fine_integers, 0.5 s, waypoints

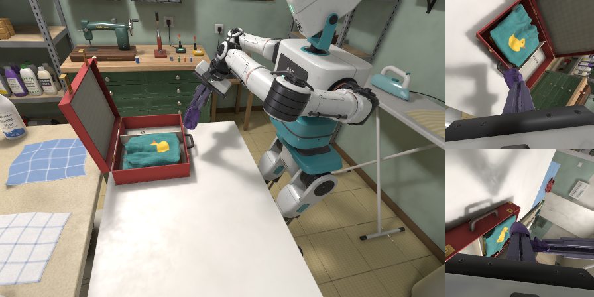R 486 -96 163, 51 79 -35, -11 46 88, 4. L 480 -81 234, 36 -37 -85, 72 -47 51, 7. Base. Camera 618 729 681, -24 -74 -63, -96 26 7
48609,-9648,16266,2541,22115,13869,383,47998,-8094,23382,23164,12058,2148,710,0,0,0

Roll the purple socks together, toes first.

48637,-9677,16234,2580,22119,13883,0,46731,-7388,22148,22845,11501,1558,779,-6,2,0
